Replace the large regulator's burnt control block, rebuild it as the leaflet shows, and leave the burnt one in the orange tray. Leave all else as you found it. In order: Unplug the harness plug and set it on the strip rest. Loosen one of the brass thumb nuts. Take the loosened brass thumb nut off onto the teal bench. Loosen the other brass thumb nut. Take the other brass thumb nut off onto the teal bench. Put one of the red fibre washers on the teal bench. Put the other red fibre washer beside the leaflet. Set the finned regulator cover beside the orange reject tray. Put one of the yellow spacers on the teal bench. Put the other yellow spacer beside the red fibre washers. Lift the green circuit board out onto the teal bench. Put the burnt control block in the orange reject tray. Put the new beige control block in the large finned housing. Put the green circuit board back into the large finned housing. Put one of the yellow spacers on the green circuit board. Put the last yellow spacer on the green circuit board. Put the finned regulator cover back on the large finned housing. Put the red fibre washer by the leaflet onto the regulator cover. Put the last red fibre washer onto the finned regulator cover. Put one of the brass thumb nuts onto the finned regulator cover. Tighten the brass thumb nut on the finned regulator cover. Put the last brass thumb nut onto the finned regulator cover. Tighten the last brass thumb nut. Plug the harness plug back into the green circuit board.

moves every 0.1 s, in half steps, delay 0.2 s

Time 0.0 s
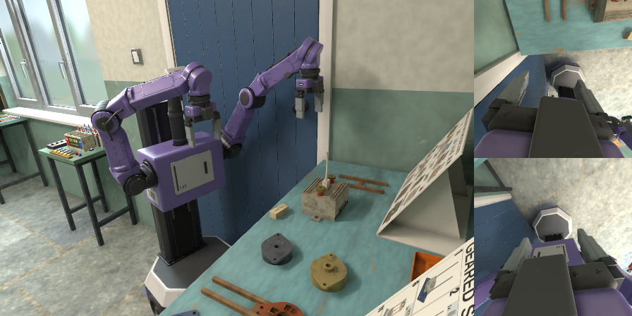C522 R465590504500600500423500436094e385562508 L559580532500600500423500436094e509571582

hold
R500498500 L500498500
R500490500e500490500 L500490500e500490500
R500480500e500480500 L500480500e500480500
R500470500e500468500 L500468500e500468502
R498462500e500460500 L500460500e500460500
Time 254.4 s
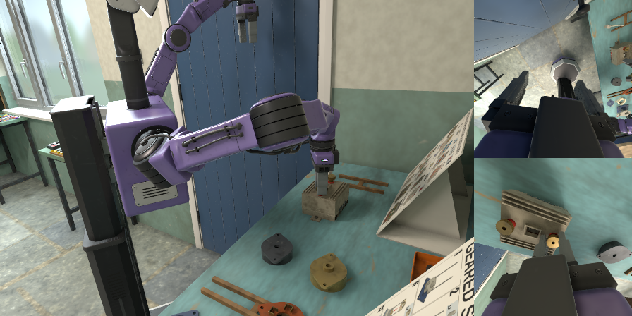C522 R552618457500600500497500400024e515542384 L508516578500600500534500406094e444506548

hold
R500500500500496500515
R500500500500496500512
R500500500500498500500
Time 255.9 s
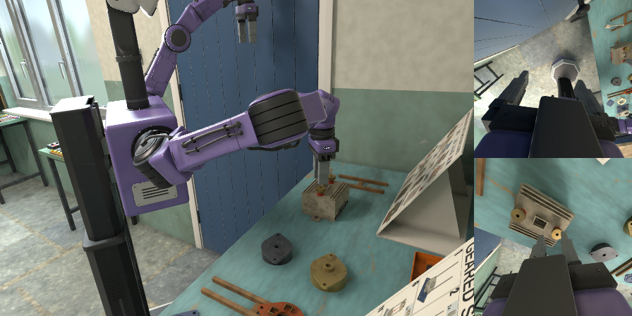C522 R552610460500600500508500400032e515540387 L508516577500600500534500406094e444507548

R518506620500482498500e523514613
R518504616504484486500e511510599
R521502609506484473500e502506577
R523500601510486461500e497500560
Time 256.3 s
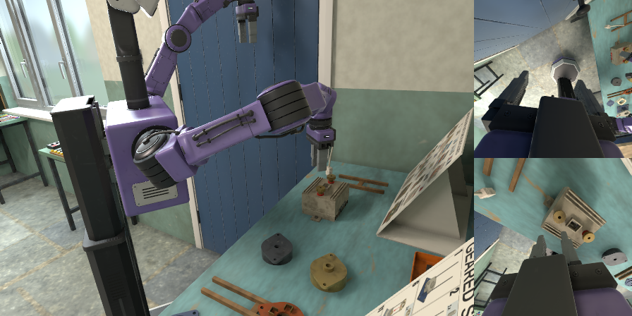C522 R555609481500600500519500402032e520541406 L508516578500600500534500406094e444507548

R525498597515486454500e495496548
R526500591516486450500e493496541
R527504585518488452500
R526520569515492458500
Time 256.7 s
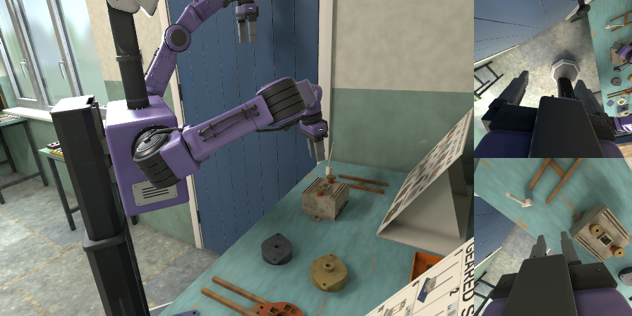C522 R560609501520598506529499404032e519541420 L508516578500600500534500406094e444506547

R527536549514494464500
R524546528511496471500
R520546515509496479500e505522509
R511532506506498489500
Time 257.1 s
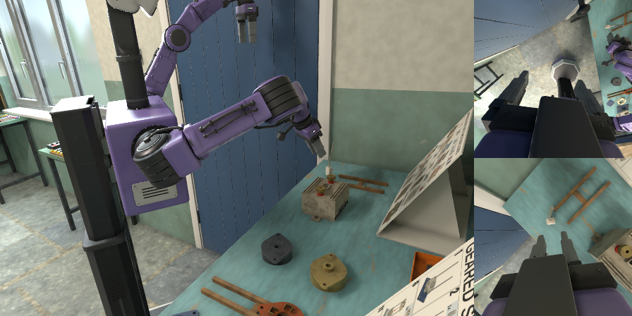C522 R565613515546588516534499406032e518542428 L508516578500600500534500406094e444506547

hold
R502502500502500498500
hold
hold
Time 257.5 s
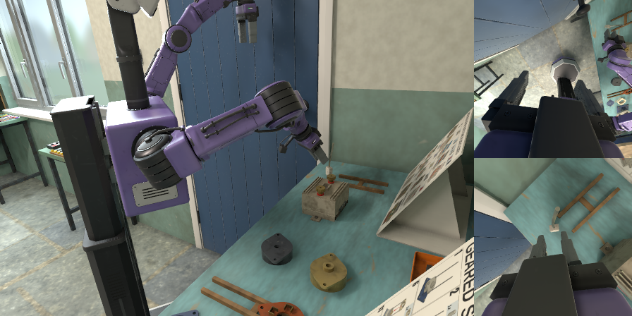C522 R567619517553582520535500406032e519545429 L508516578500600500534500406094e445507548

R514510500500504498500
R528522504500506498500
R531534507500506498500
R529538509
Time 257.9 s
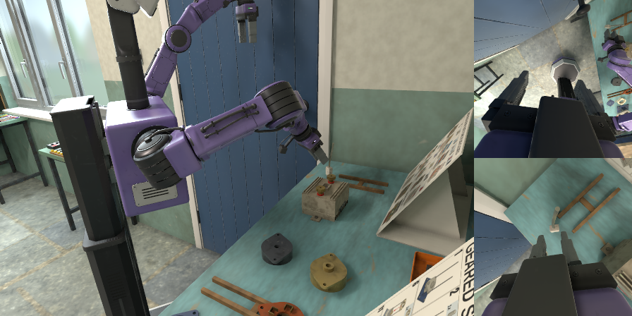C522 R568620517554582520535500406032e519545429 L508516578500600500534500406094e445507548

R525538508
R521534505
R514522504
hold
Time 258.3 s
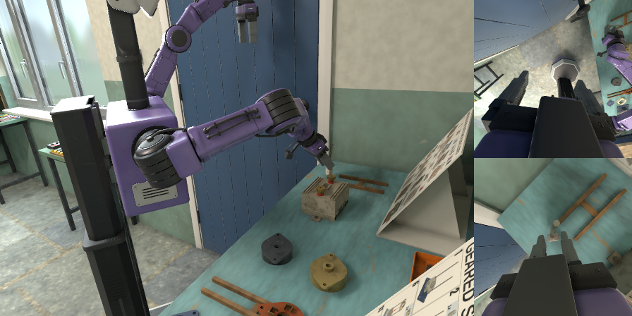C522 R574627518555582518532500405032e519551434 L508516578500600500534500406094e445507547

hold
hold
R500498500500500500468
hold
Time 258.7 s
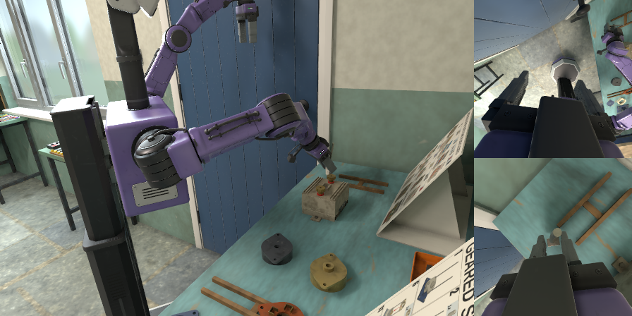C522 R576629519555581519532500405032e519553435 L508516578500600500534500406094e445507547

hold
hold
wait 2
R500474500e501492492
R500446500e500480486
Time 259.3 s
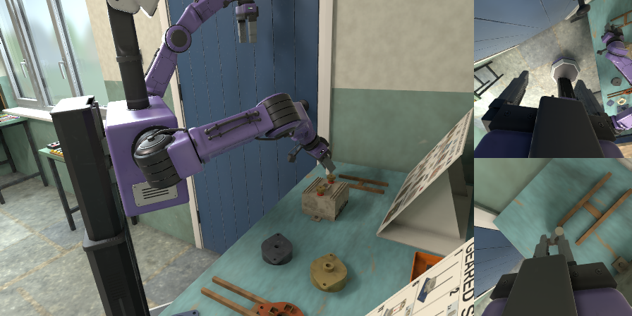C522 R576629519555581519532500405022e519553435 L508516578500600500534500406094e445507547

R500412498e497462483
R498396498e493454483
R496386497e491452482
R495392491500504502500
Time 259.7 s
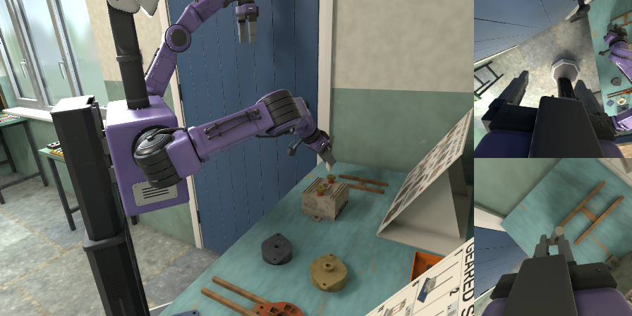C522 R576621519555581519532500405022e519549433 L508516578500600500534500406094e444506547

R489416466500516500500
R482444436500532500500
R474474407500548500500e484446461
R467490389500558502500e482450461
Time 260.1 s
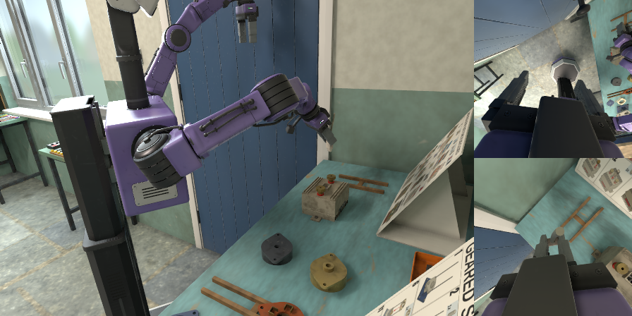C522 R575601516555581517529500404022e517540429 L508516578500600500534500406094e444506547

R464500379498562502500e478452460
R463502377498564502500e473452463
R461502376498564502500e471454465
R460502378500564502500e471456467
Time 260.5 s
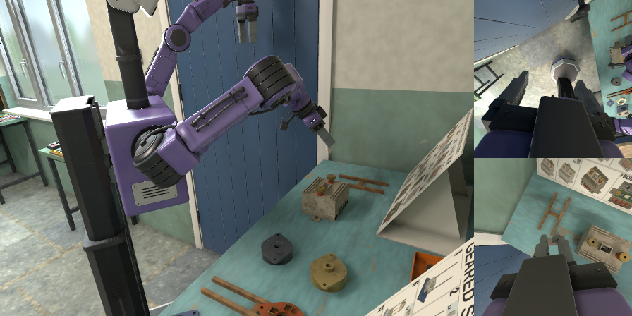C522 R569597497558581498496501400022e513529421 L508516577500600500534500406094e444506547

R461510387500562502500e475464478
R467522404498556502500e482476487
R476540433498538500500e494494497
R488554462e506508501
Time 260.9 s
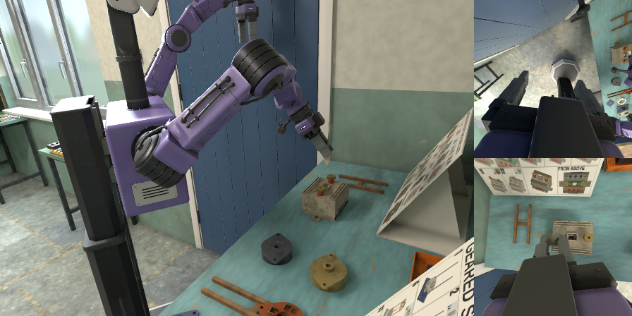C522 R562597475552582476457501410022e508521414 L508516578500600500534500406094e444507547

R497560483e513516506
R499554494e515518510
R498534498e511514508
hold
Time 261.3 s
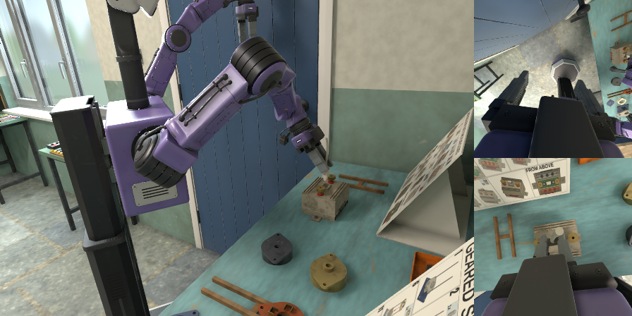C522 R559606465548582467442501418022e508521414 L508516578500600500534500406094e444507547

hold
hold
R500502500500500502500
R500504500
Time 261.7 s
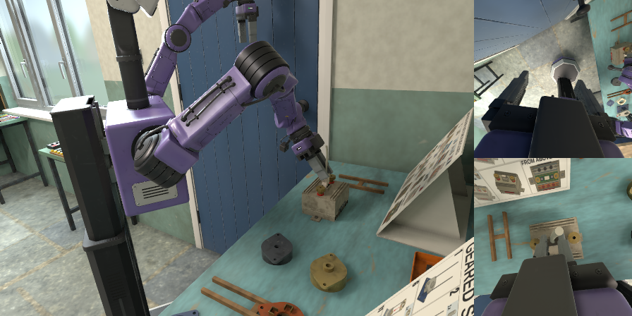C522 R558611465548582467442501418022e510523415 L508516578500600500534500406094e444506547

R500506500
R500508500
R500512500
R500512500
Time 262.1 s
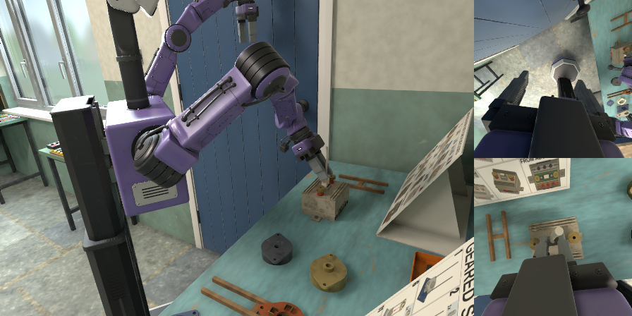C522 R558612465547582467442500418022e510523415 L508516578500600500534500406094e444506547

R500500500
hold
hold
hold
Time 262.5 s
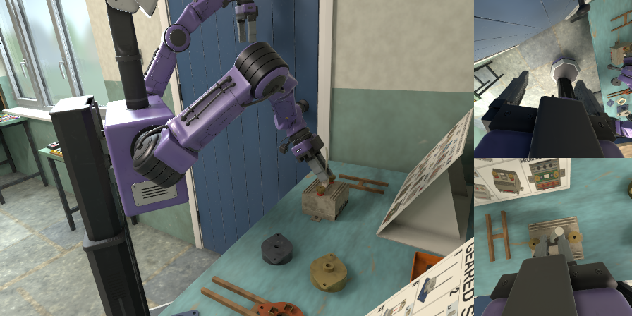C522 R558612465547582467442500418022e510524415 L508516578500600500534500406094e444506547

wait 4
R502502498
hold
hold
R502506498
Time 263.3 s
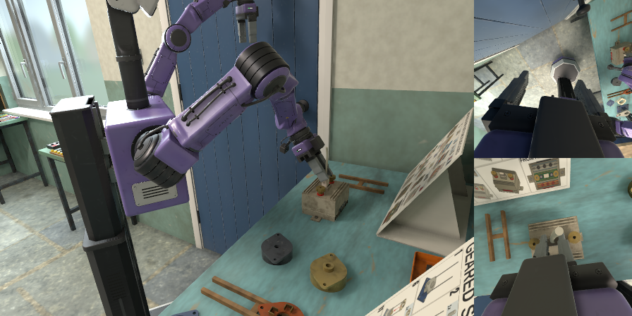C522 R558612465547582467442500418022e510523415 L508516578500600500534500406094e444506547

R500512500
R500500500
hold
hold
R502500498
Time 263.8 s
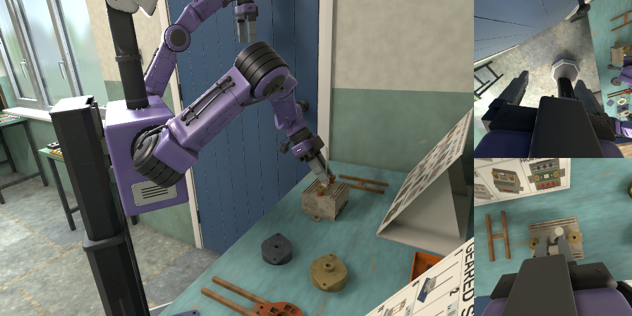C522 R558612465547582467442500418022e510523416 L508516578500600500534500406094e444506547

hold
hold
hold
R500502500
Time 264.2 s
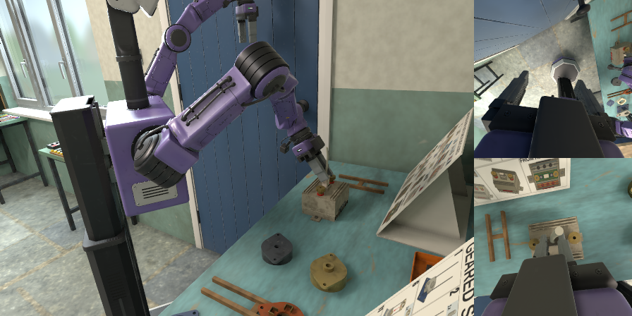C522 R559612465547582467442500418022e510523415 L508516578500600500534500406094e444507547

R502504500
hold
R500500502
hold
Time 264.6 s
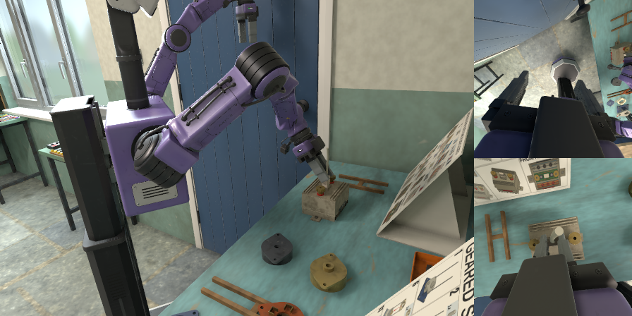C522 R559613465547582467442500418022e510523415 L508516578500600500534500406094e444506547

hold
R498500502
R496500501
R496500499
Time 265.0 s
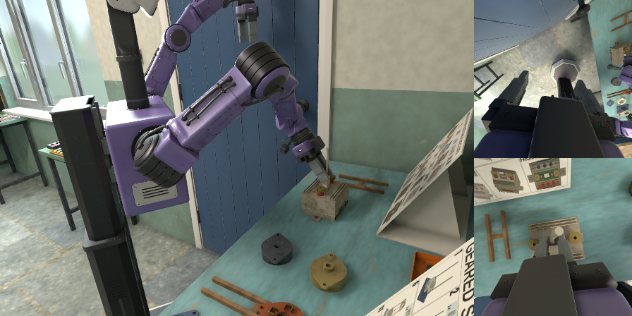C522 R559613465547582467442500418022e510524416 L508516578500600500534500406094e444506547

R496500497
R496500497
R498500498
R501500496
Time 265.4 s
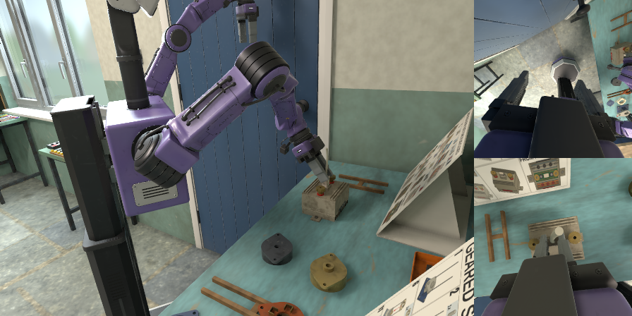C522 R559613465547582467442500418022e510523416 L508516578500600500534500406094e444506547

hold
R502500498
R504500501
hold
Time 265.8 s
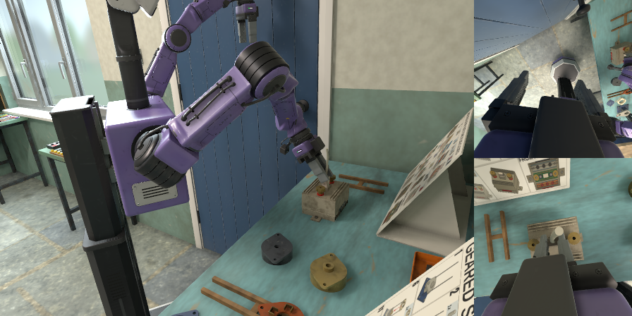C522 R559613465547582467442500418022e510523415 L508516578500600500534500406094e444506547

R502498502
R501498504
hold
R497500504
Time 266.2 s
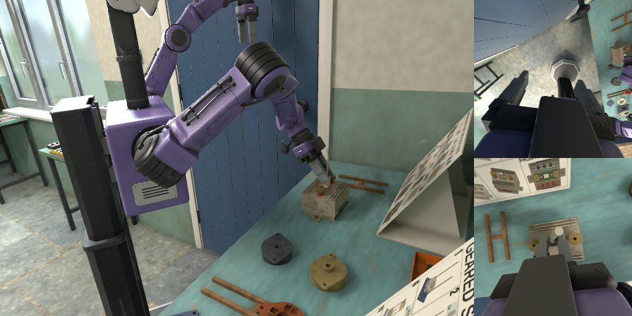C522 R559613465547582467442500418022e510523415 L508516578500600500534500406094e444506547

hold
R495500503
hold
R498500500
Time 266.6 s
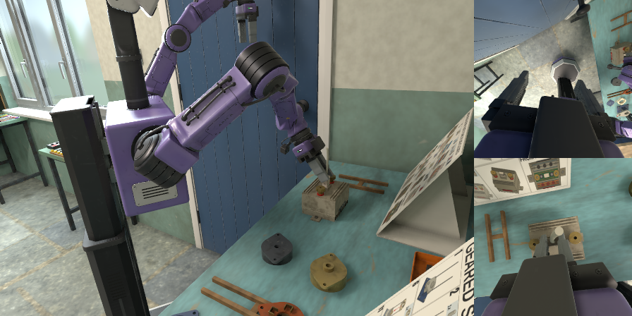C522 R559613465547582467442500418022e510523416 L508516577500600500534500406094e444506547

R498500498
hold
R500498498
hold
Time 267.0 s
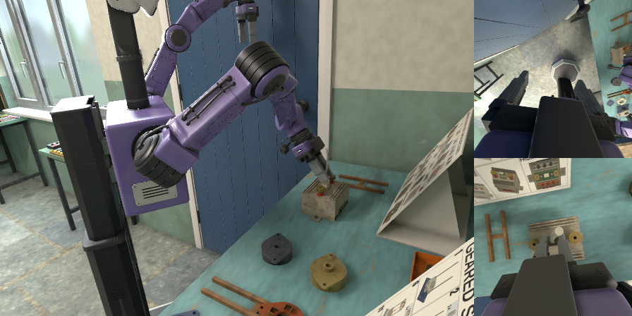C522 R559613465547582467442500418022e510523416 L508516578500600500534500406094e444506547

hold
R500500500
R500504500
R500508500
R500508500
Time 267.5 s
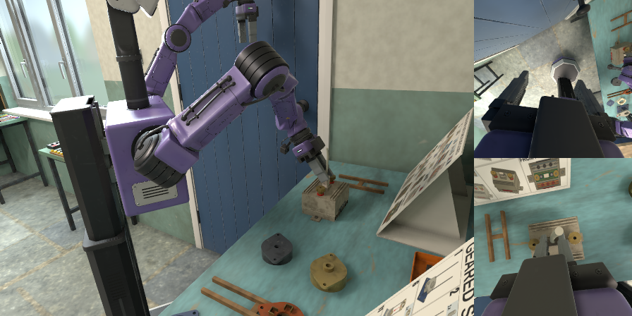C522 R559613465547582467442500418022e510523416 L508516578500600500534500406094e444506547

hold
hold
R498508500
R498514500e508510499
R500520500
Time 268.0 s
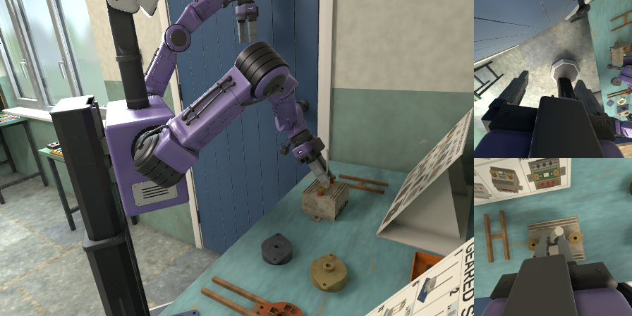C522 R559614465547582467442500418022e510523416 L508516578500600500534500406094e444506547

R500522500
R500524500
R500528500
hold
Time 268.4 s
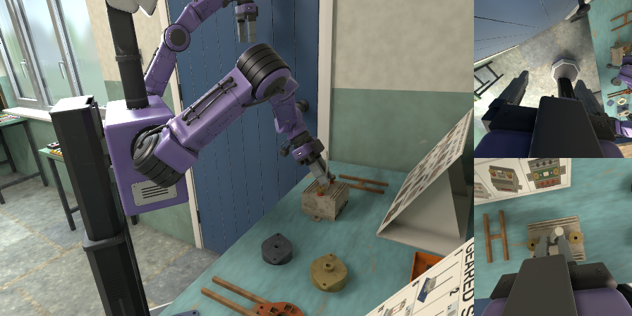C522 R559615465548581467442501418022e511525417 L507515577500600500534500406094e444506547

hold
hold
hold
R500514500
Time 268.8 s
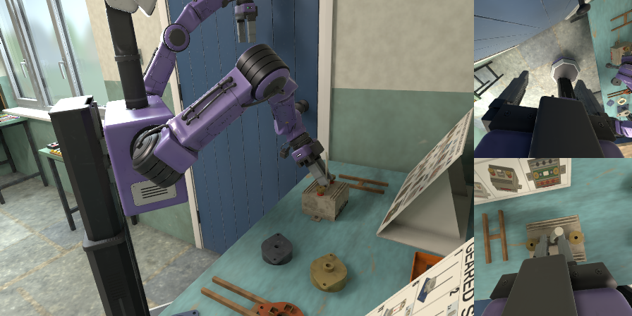C522 R559616465549581466442500418022e511525418 L507515577500600500534500406094e444506547

R500508500
R500502500
R500496500
hold
hold
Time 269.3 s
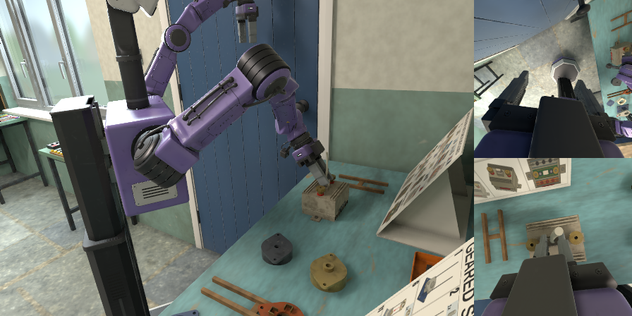C522 R559616465547581466442500418022e511525417 L508516578500600500534500406094e444506547

hold
hold
R498498500500500500515
R498500500500500500510
R498500500
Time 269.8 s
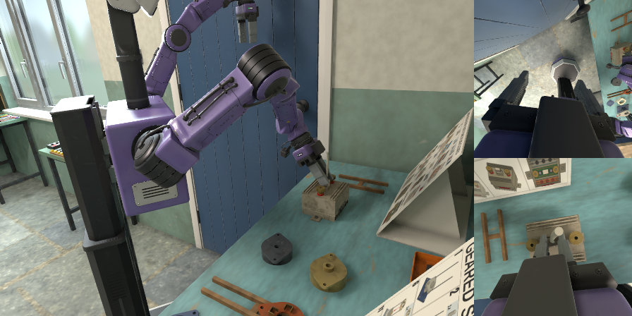C522 R559616465547582467442500418022e511525417 L508516578500600500534500406094e444506547

hold
R498498502
R486478510e492492497
R475452518500500500528e482478497
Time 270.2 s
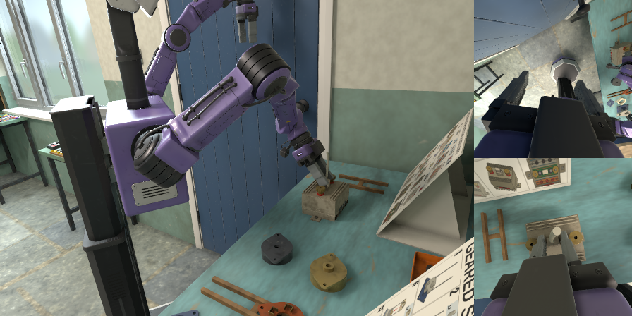C522 R559616465547582467442500418032e511524417 L508516578500600500534500406094e444506547

R464420525e470462497
R461402526e462454498
R468408521500500500500e462460496
R477428515e470470497
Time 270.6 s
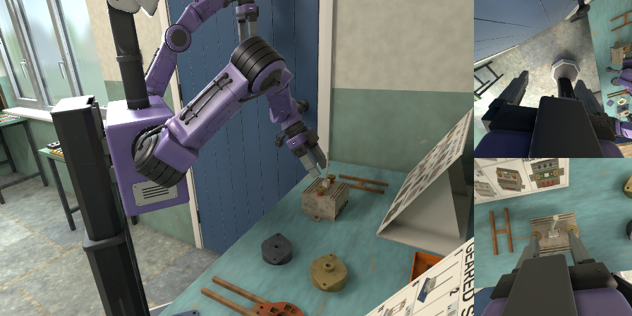C522 R554605469547582467442500418060e508521416 L508516578500600500534500406094e444506547

R489460506
R497484504
hold
hold
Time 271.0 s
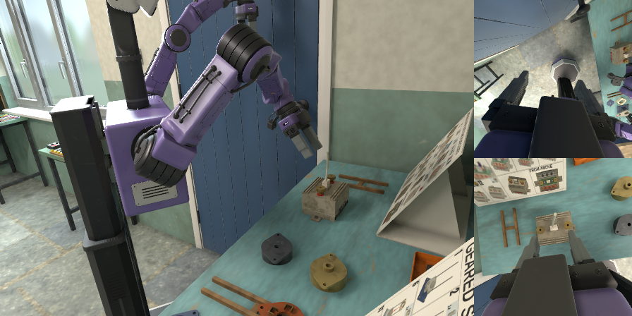C522 R550593471547582467443500418060e502514415 L508516578500600500534500406094e444506547

hold
hold
hold
hold
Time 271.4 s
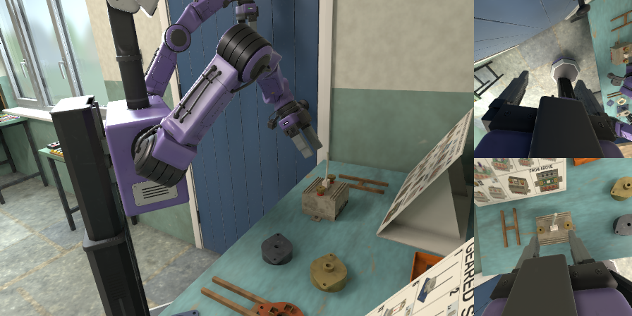C522 R550593471547582467442500418060e502514416 L508516578500600500534500406094e444506547

hold
hold
hold
hold
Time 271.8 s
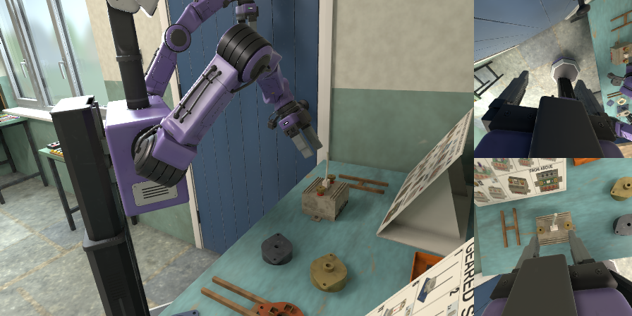C522 R550593471547582467442500418060e502514416 L508516578500600500534500406094e444506547

done
